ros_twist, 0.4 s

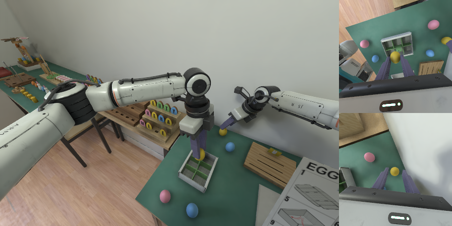R 680 -189 79, 29 23 -93, 63 -78 0, 50. L 438 -41 161, -10 -19 -98, 89 -46 0, 35. Base. Camera 153 16 566, 75 14 -65, 19 -98 0

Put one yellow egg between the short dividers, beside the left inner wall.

right_twist: {linear: {x: 0.000, y: 0.000, z: 0.000}, angular: {x: 0.00, y: 0.00, z: 0.00}}
right_gripper: {position: 0.050}
left_twist: {linear: {x: 0.046, y: 0.023, z: -0.140}, angular: {x: 0.00, y: 0.01, z: 0.20}}
left_gripper: {position: 0.034}
cmd_vel: {linear: {x: 0.000, y: 0.000}, angular: {z: 0.000}}
